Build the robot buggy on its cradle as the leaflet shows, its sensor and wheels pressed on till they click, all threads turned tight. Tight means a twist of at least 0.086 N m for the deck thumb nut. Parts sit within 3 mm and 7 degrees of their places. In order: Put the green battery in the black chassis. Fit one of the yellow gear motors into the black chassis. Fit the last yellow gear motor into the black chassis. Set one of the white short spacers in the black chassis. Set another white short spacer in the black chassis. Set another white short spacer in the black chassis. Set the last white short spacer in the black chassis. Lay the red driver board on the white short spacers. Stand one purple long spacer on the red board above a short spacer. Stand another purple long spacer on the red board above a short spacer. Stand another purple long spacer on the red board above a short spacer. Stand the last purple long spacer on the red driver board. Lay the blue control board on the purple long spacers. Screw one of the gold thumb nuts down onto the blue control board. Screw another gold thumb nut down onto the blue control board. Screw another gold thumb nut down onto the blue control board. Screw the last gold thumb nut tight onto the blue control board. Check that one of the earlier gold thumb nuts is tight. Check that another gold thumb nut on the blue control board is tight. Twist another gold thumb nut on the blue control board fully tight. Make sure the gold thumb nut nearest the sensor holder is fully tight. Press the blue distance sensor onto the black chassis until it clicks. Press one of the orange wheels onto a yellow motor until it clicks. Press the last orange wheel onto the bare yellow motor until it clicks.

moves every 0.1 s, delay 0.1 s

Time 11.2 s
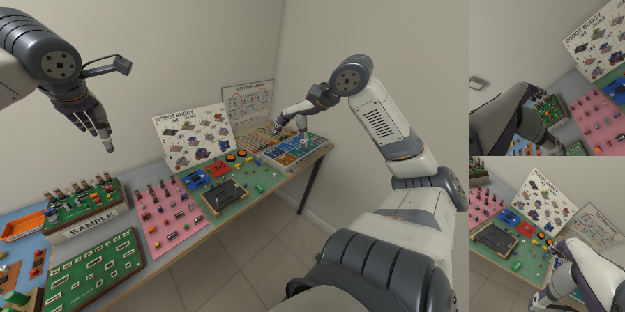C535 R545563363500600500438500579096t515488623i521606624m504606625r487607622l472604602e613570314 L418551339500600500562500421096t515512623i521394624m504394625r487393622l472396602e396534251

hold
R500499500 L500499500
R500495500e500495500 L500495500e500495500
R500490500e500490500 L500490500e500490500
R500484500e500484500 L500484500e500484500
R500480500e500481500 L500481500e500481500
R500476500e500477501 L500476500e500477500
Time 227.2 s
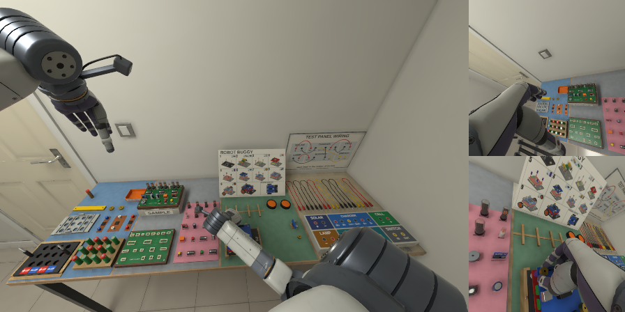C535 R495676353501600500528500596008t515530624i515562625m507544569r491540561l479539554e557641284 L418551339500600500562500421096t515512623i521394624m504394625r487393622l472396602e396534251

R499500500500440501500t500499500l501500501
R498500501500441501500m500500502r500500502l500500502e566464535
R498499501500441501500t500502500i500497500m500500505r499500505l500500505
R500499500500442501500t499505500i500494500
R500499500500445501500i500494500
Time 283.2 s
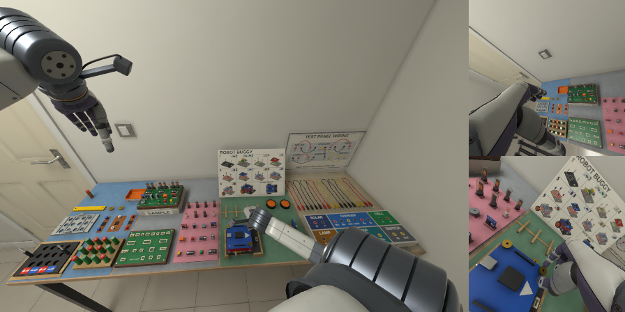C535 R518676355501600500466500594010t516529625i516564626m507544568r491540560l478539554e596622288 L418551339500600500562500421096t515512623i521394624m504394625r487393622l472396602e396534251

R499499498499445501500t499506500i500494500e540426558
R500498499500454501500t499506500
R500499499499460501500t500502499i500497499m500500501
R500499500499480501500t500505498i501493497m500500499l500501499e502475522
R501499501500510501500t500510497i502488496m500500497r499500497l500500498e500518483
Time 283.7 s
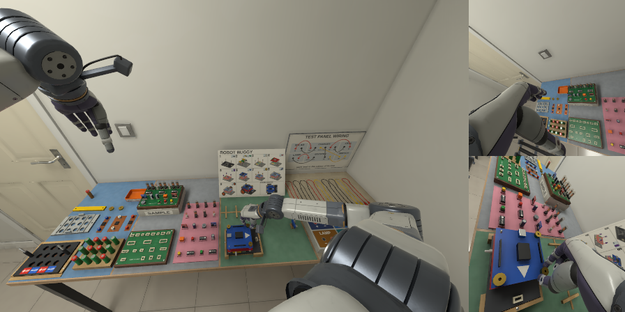C535 R518676355501600500412501548005t516532625i515561626m506544574r491540566l479539559e607595311 L418552339500600500562500421096t515512623i521394624m504394625r487393622l472396602e396534251

R500500498500532501500t500512496i502488496l501500497
R501499498501546501500t501513496i502488496m500500497r500500497l501500497
R501499500501554500500t503513496m500500497r500500497
R500499501501558500500t505512496m500500497l500500498
R500499501500559499500m500500497r500500497l500500498
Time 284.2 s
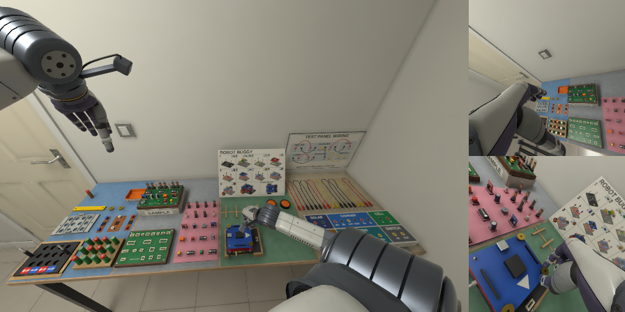C535 R518676355500600500471500596004t513534624i516560625m506544569r490540561l479539555e594625285 L418551339500600500562500421096t515512623i521394624m504394625r487393622l472396602e396534251

R500499501500560499500e427547472
R500499500500559499500m500500497r500501497l500501498
R500499499501552499500
R500499499501544499500t507513496m500500497r500501498l500501498e446515503
R500499499500528499500e472506509
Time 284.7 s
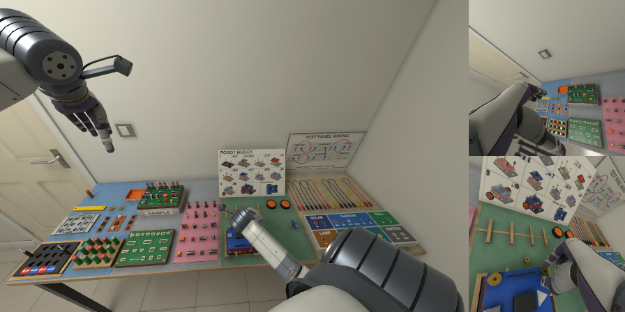C535 R518676355500600501562500578004t511533624i516560625m506544565r490541558l479540552e561642276 L418552339500600500562500421096t515512623i521394624m504394625r487393622l472396602e396534251

Rt508513496m500501497r500501499l500501499
hold
R500499500500500500500
Rr499501499l500501499
hold
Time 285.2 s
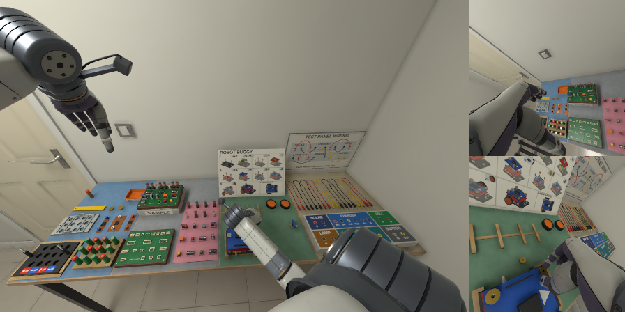C535 R518676355500600500570500571004t513533624i516560625m506545563r490542556l478541551e558642278 L418551339500600500562500421096t515512623i521394624m504394625r487393622l472396602e396534251

Rt505509498i501493498
Rt501502500i500498500r501500500l500499501
Rt500498500i500501500r501499501
Rt500497500i500503500
Rt501496500i500504500
Ri500503500
Rm500500502r500499502l501500501
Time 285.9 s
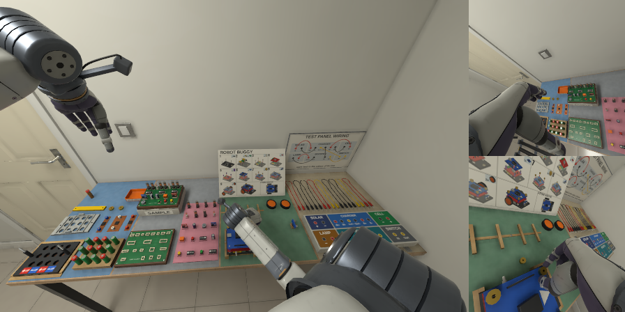C535 R518675355500600500570500571011t514529624i516564626m506545563r491541557l478541552e558642278 L418551339500600500562500421096t515512623i521394624m504394625r487393622l472396602e396534251

Ri499502500m500499507r500499504
R500499500500499500500t501499500m500498506l501499505
R500494500500496500500m500497505r499500506l500499504
R500489501500491500500t501498500i500501500m500499504l500499502
R500490502500487500500m500499503r500500504l500500502
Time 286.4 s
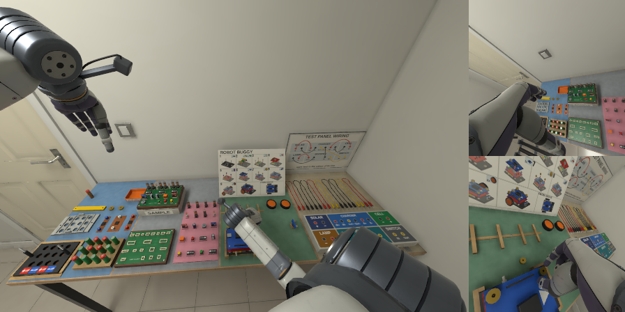C535 R518674355500600500567500574012t515527624i515567626m506542570r490540563l478540556e560642278 L418551339500600500562500421096t515512623i521394624m504394625r487393622l472396602e396534251

R500494504500484500500m500500502r500500502
R500497504500482500500m500501502
R500497505500481500500l500500502
R499498505500481500500
R499498506500481500500m500501501e524490508
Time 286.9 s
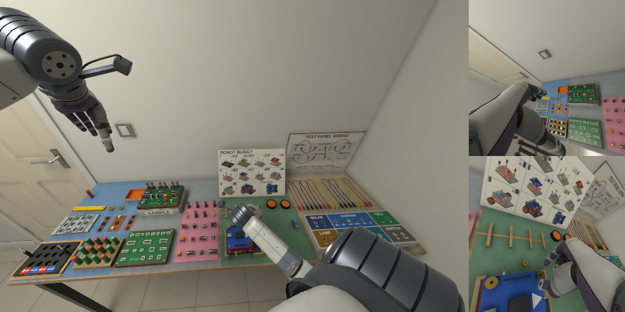C535 R517671357500600500542500591014t515526624i515568626m506543573r490540566l478540558e570639280 L418551339500600500562500421096t515512623i521394624m504394625r487393622l472396602e396534251

R499498506500481500500m500501501
R500498505500481500500
R500499505500481501500
R500499506500481501500
R499499506500481500500
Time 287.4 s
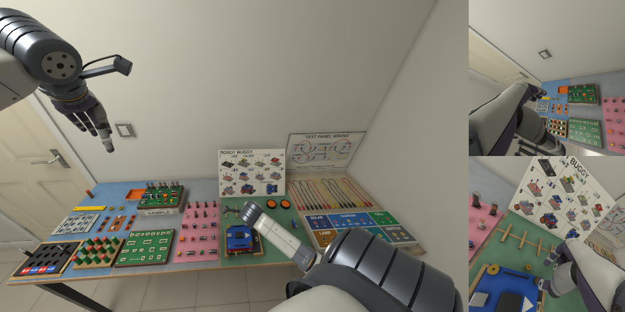C535 R517670360500600500509500600015t515526624i515568626m506544574r490540566l478540559e581633285 L418551339500600500562500421096t515512623i521394624m504394625r487393622l472396602e396534251

R499499506500481500500
R500500505500481500500
R500500505500481501500
R500501505500481501500e522481514
R500501505500481500500
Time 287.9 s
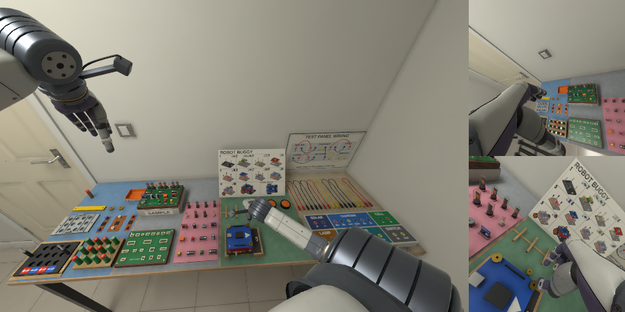C535 R517670363500600500475500597015t515526624i515568626m506544574r490540566l478540559e592625291 L418551339500600500562500421096t515512623i521394624m504394625r487393622l472396602e396534251

R500502504500481500500
R499503504500481500500
R499504504500480500500
R499504504500480500500
R500505504500481501500
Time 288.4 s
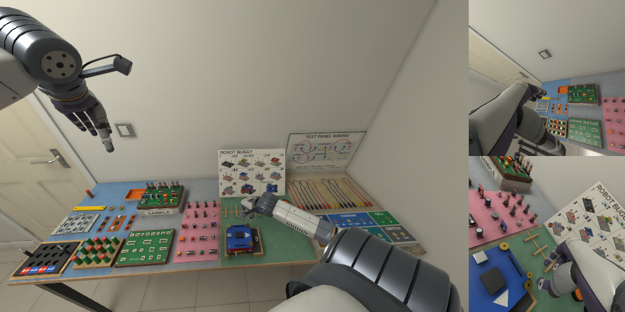C535 R516671365501600500443500582015t515526624i515568626m506544574r490540566l478540559e599615300 L418551339500600500562500421096t515512623i521394624m504394625r487393622l472396602e396534251

R500506503500481501500
R500506503500481500500
R500507502500481500500
R500508502500481500500
R500509502500481501500
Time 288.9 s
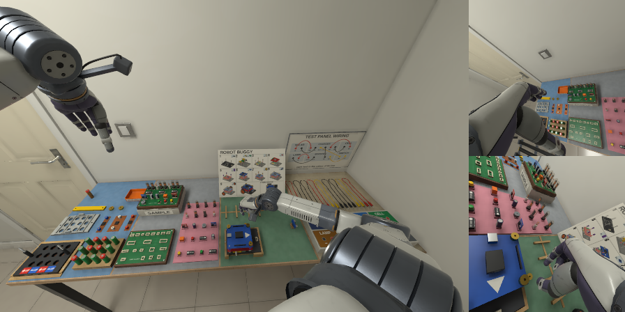C535 R516675366500600500419500559015t515526624i515568626m506544574r490540566l478540559e602604309 L418551339500600500562500421096t515512623i521394624m504394625r487393622l472396602e396534251

R500509502500481500500
R500511501500481500500
R500511501500481500500
R500512500499481500500
R499513500500481500500
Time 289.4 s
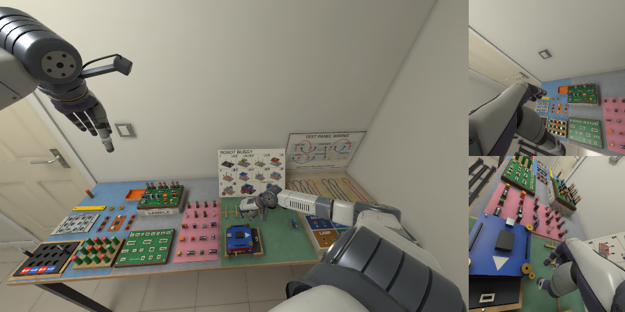C535 R516680367500600501404500529015t515526624i515568626m506544574r490540566l478540559e599602315 L418551339500600500562500421096t515512623i521394624m504394625r487393622l472396602e396534251

R499514500500481500500
R500513500500481500500
R500512500500482500500
R500509499500486500500
R500506500500491500500
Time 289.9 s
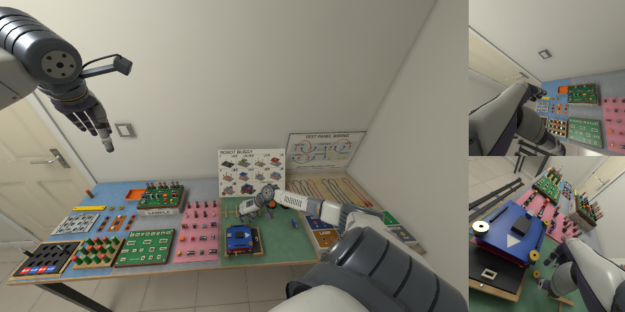C535 R516687367500600500400500496015t515526624i515568626m506544574r490540566l478540559e592608317 L418551339500600500562500421096t515512623i521394624m504394625r487393622l472396602e396534251

hold
R500501500500499500500
hold
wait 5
R500501500
hold
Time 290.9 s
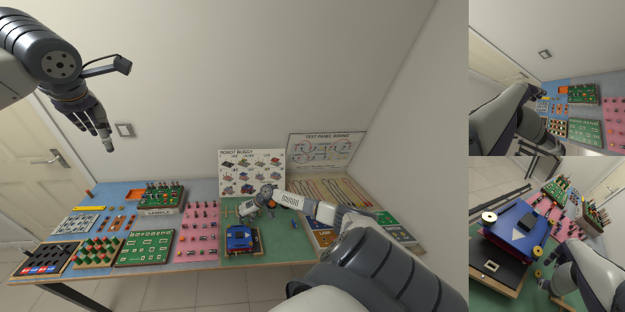C535 R516688367500600500400500491015t515526624i515568626m506544574r490540566l478540559e590609317 L418551339500600500562500421096t515512623i521394624m504394625r487393622l472396602e396534251

hold
hold
R500505500
R500511500
R500515500
R500514500t500504500i500494500
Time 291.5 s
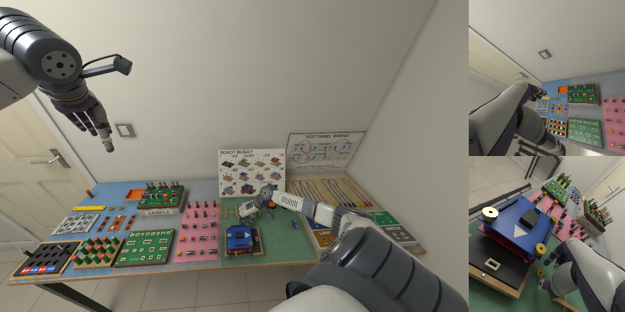C535 R516692367500600500400500491015t515526624i515568626m506544574r490540566l478540559e589611316 L418551339500600500562500421096t515512623i521394624m504394625r487393622l472396602e396534251

R500510500
R500506500t500504500i500494500
Rt500504500i501493500
Ri501494500
Rt500501500i500497499
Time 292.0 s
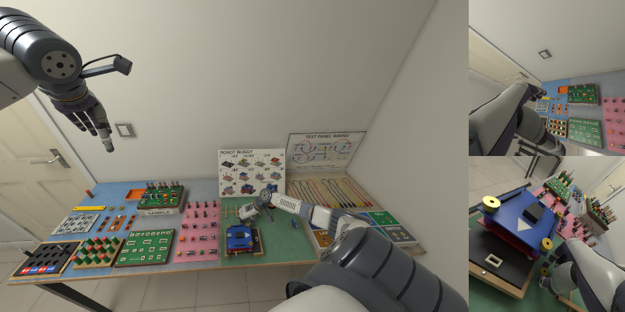C535 R516695367500600500400500491006t515530625i516560626m506544574r490540566l478540559e587613316 L418551339500600500562500421096t515512623i521394624m504394625r487393622l472396602e396534251

Rt500505498i500494497m500500499r500500499l501500499
Rt501506498m500500497r500500497l501500498
Rt501508498i501494498l501500497
Ri501494499m500500497r500500497
R500493500t501507499m500500497r500500497l500500498
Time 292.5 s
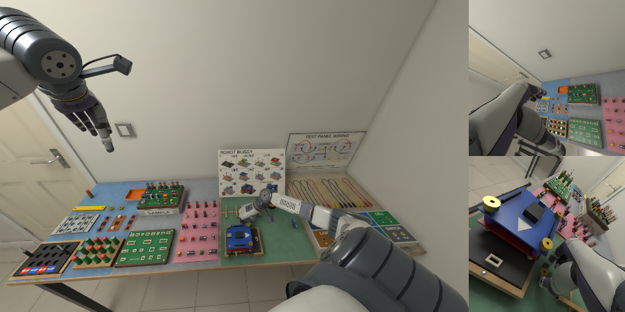C535 R516695367500600500400500491005t515531624i516559626m506544571r490540563l479540556e587613316 L418551339500600500562500421096t515512623i521394624m504394625r487393622l472396602e396534251

R500481500t501506499m500500497l500500498
R500467500
R500456500m500500497r500501498l500501498
R497452496500502500500
R493457487499506500500e521470504
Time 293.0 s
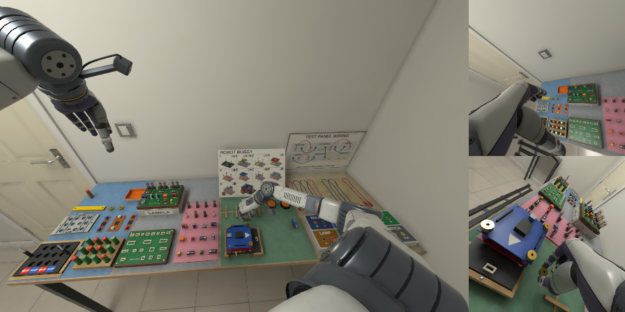C535 R516678367500600501400500492006t515531624i516559626m507544567r490541559l478541554e595604318 L418551339500600500562500421096t515512623i521394624m504394625r487393622l472396602e396534251

R488469478500511500500
R484482471500515501500
R480493466500517501500
R479498465499517501500
R478501464499518501500
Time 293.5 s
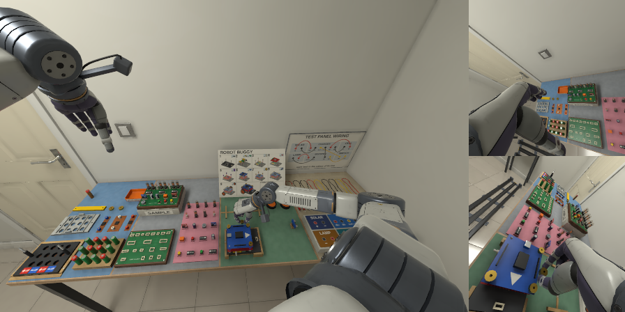C535 R508669352500600501401500517006t515531624i516559626m507544566r490541559l478541553e602596316 L418551339500600500562500421096t515512623i521394624m504394625r487393622l472396602e396534251

R478502464500518501500e500527477
R480502466501518501500
R481504468500517501500
R484506473500515501500
R489508482500511501500
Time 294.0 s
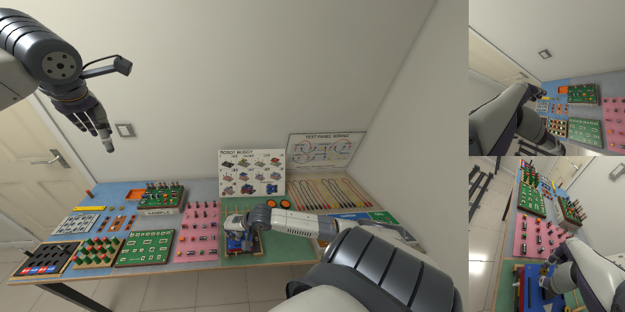C535 R498671335498600501411498545006t515531624i516559626m507544566r490541559l478541553e600613302 L418551339500600500562500421096t515512623i521394624m504394625r487393622l472396602e396534251

R494508490501506500500
hold
hold
R500500500
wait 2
R499501501
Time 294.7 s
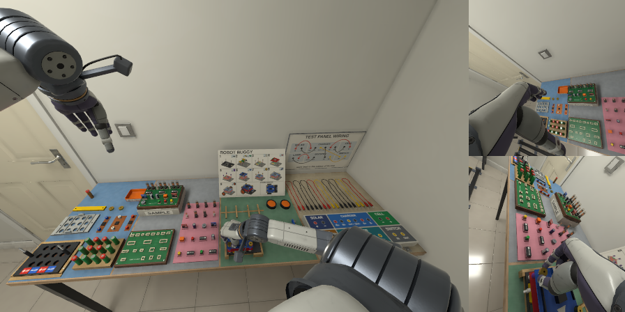C535 R496673332498600502413497550006t515531624i516559626m507544566r490541559l478541553e598617298 L418551339500600500562500421096t515512623i521394624m504394625r487393622l472396602e396534251

R499503501499500500500
R499504501
R500503500
R500503500
R500503500
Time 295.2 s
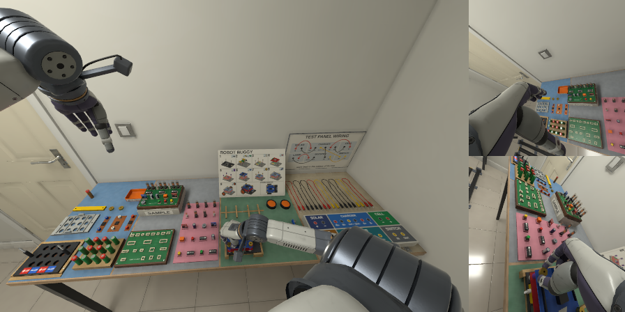C535 R496674332498600501413498550006t515531624i516559626m507544566r490541559l478541553e597618298 L418551339500600500562500421096t515512623i521394624m504394625r487393622l472396602e396534251

R500503500
R500502500
R500502500
hold
hold
R499500499500520500500t502509498i501493498r500501500
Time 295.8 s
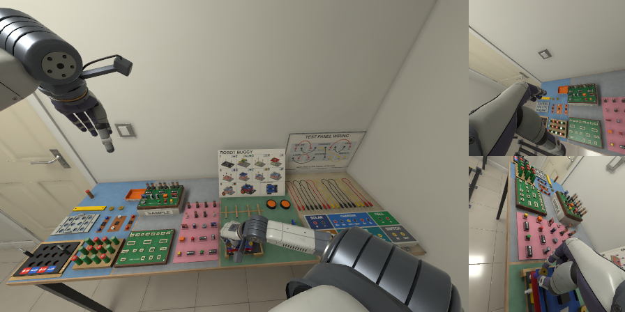C535 R496675332498600501413498550006t515531624i516558626m507544566r490541559l478541553e597618298 L418551339500600500562500421096t515512623i521394624m504394625r487393622l472396602e396534251

R499500499499541500500t503513496i502488496m500500499r500501499
R500500499499552500500t503514496i502488496m500500498r500501498l500501499
R500500499499553500500t504515496i502487496m500501498l500501498
R499500499499554500500i502486495m500501498r499501498e435535444
R499501499499554500500e441524471
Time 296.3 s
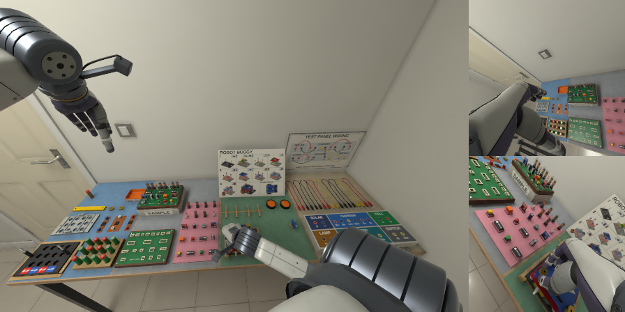C535 R496675332498600500469499595004t515533624i516559626m507545564r490542557l478542552e575638268 L418551339500600500562500421096t515512623i521394624m504394625r487393622l472396602e396534251

R499500499499553500500e453515503
R499500500499553500500e452511511
R499500500499554500500
R498500500499552499500t503510497i502489496m500500499e436506494
R498501498499538498500t501504499i500497499m500500499
